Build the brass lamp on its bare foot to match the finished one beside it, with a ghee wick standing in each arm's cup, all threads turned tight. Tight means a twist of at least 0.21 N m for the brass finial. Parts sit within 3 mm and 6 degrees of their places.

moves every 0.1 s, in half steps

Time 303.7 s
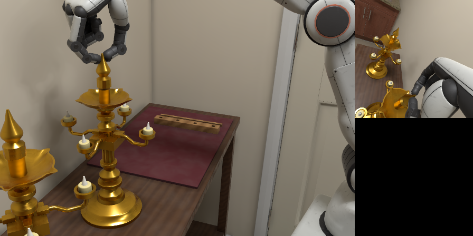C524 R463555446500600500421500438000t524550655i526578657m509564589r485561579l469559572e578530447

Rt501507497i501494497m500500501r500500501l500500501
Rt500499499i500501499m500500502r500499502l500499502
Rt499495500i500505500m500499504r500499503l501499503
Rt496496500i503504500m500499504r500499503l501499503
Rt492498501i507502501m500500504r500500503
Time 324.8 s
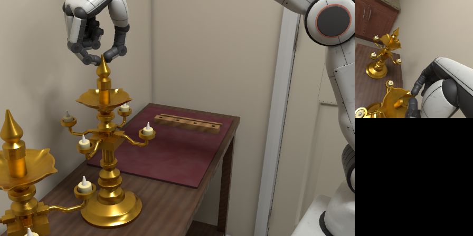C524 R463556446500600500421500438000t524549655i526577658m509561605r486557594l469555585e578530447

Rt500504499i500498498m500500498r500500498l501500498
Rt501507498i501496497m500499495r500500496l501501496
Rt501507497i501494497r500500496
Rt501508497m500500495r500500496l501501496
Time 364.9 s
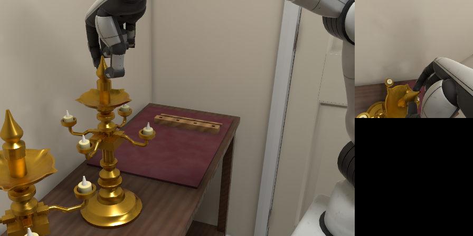C524 R465562447497600498452500588017t522539654i525589656m509564590r486560580l468559573e586526434

Rt501499500i499506500m500500508r500498506l501498505
Rt501502500m500500509r500499504l501498506
Rm500499507r500500503l501499506
Rm500499506
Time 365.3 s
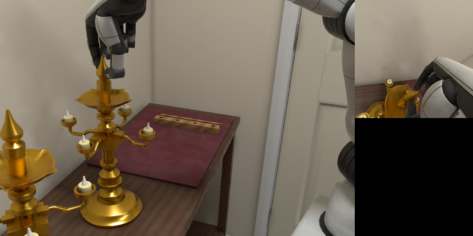C524 R465562447497600498452500588020t523537654i524596656m509562602r486557588l470556581e586526434

Rr500500503
Rm500500502r500500503
Rr500500503l500500501
R502486499499502498500r500500503
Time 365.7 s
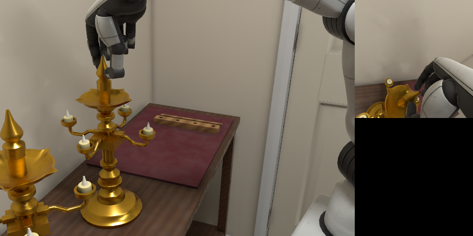C524 R465562447497600498452501588019t524538654i524596656m509562605r486557592l470555584e586526434

R501466497
R501448497
R502436499
R504430503500492500500
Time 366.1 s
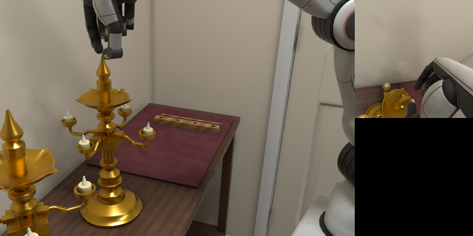C524 R465550446498600498452501588019t524538654i524596656m509562605r486557594l469555585e581528434

R507426508499482498500
R526444527501474497500
R550482550502470499500
R570504566501468502500
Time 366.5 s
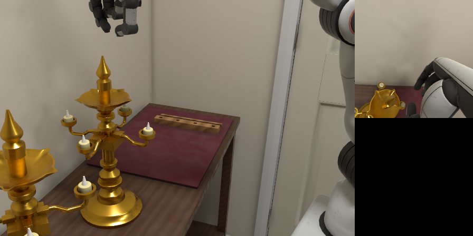C524 R472542454500600499435501576020t524538654i524596656m509562605r486557594l469555585e585527436

R579514573501468502500
R580520575500468500500
R577520574500468500500
R571518568501470502500
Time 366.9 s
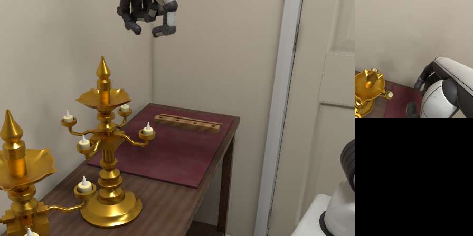C524 R488547470501600499418501558020t524538654i524596656m509562605r486557594l469555585e608522439

R556512554503478501500
R536508533502488499500
R517504514502494499500
hold
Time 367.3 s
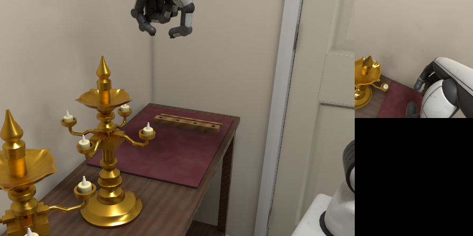C524 R495548476501600499413501550020t524538654i524596656m509562605r486557594l469555585e617522437

hold
R501498502
hold
hold
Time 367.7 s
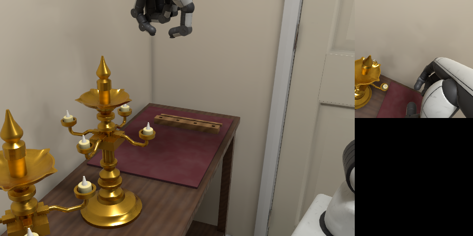C524 R494548476501600500414501550020t524538654i524596656m509562605r486557594l469555585e617522437

hold
hold
hold
hold
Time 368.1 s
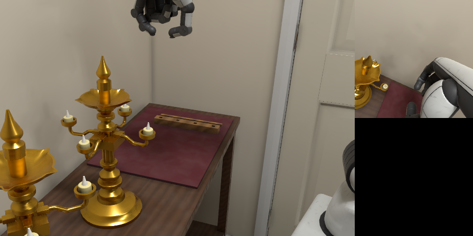C524 R494548476501600500414501550020t524538654i524596656m509562605r486557594l469555585e617522437

done
